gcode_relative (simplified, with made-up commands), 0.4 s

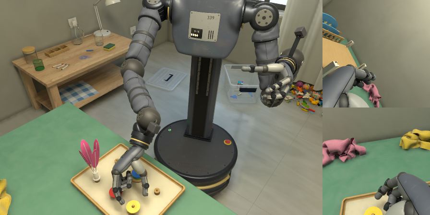R 797 -51 816, 51 43 -74, 66 -75 1, 33, tips 15 13 124, 15 80 125, 6 44 74, -10 40 66, -21 39 60. L 532 217 1086, 55 -83 4, -83 -55 6, 96, tips 15 12 123, 21 -106 124, 4 -106 125, -13 -107 122, -28 -104 102. Camera 1173 157 1446, -76 -25 -61, -31 95 -1

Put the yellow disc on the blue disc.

T1 G91 G1 X7.3 Y-3.8 Z-18.4 A0.4 B0.6 C-0.1 S23.5
T1 M100 (thumb) 0.0 7.0 -0.3
T1 M100 (index) 0.0 -7.6 0.1
